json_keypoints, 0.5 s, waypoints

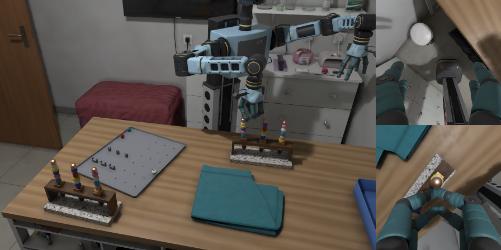R 483 -339 1042, 0 0 -100, -100 7 0, 0, tips 18 -5 127, 19 2 126, -19 5 127, -19 -5 128. L 562 185 1140, 0 0 -100, 0 -100 0, 112, tips 19 66 131, 19 -66 131, -19 -66 131, -19 66 131. Base. Camera 1245 -1132 1657, -72 47 -52, 55 84 0
{"right": {"points": [483.2, -339.1, 1161.6, 492.9, -340.1, 1041.6, 472.9, -338.7, 1041.7], "thumb": [18.1, -5.1, 126.8], "index": [18.6, 1.5, 125.5], "middle": [-18.6, 4.7, 127.5], "ring": [-18.6, -4.8, 127.6]}, "left": {"points": [562.0, 184.5, 1259.5, 561.8, 118.8, 1139.4, 561.7, 250.5, 1139.6], "thumb": [18.6, 66.1, 131.0], "index": [18.6, -66.1, 131.0], "middle": [-18.6, -66.1, 131.0], "ring": [-18.6, 66.1, 131.0]}, "base": [0.0, 0.0, 0.000]}

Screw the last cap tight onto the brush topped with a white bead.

{"right": {"points": [483.1, -339.1, 1161.6, 506.2, -341.0, 1041.6, 459.5, -337.8, 1041.6], "thumb": [18.1, -21.5, 131.1], "index": [18.6, 21.6, 131.5], "middle": [-18.6, 20.3, 130.7], "ring": [-18.6, -20.3, 130.9]}, "left": {"points": [561.8, 184.3, 1259.5, 561.8, 118.6, 1139.5, 561.7, 250.3, 1139.6]}, "base": [0.0, -0.1, 0.000]}
